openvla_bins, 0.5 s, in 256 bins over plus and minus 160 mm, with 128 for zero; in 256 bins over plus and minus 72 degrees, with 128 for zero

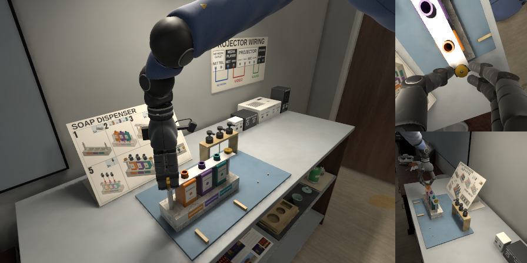R -82 125 569, 3 91 42, 19 41 -89, 27, tips 0 -25 177, 15 24 178, -15 24 178. Base. Camera 1341, -3 -91 -42

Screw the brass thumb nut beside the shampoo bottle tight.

127 129 128 125 57 95 45 128 128 128 128 128 128 128 128 128 128 128 128
